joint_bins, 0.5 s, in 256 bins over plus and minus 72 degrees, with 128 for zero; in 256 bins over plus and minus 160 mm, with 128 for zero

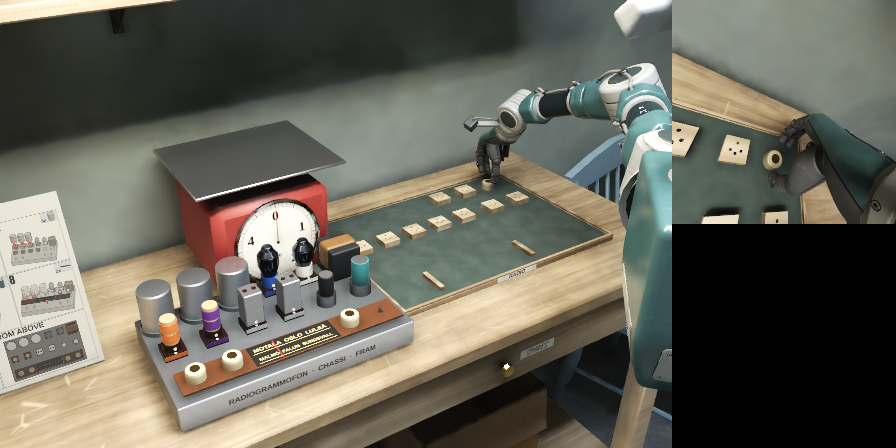R joints 97 91 -126 50 88 -34 33, 330 -824 54, -1 -1 -100, 44 -90 0, 46, tips 15 16 124, 23 77 125, 7 78 125, -10 40 66, -22 39 60. Torso joints 738. Base. Camera 234 736 779, 26 -83 -49, -96 -28 -3

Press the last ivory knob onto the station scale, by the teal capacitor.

120 123 123 124 141 136 126 88 127 133 128 128 123 128 128 121 128 128 128 128 128 128 128 128 128 128 128
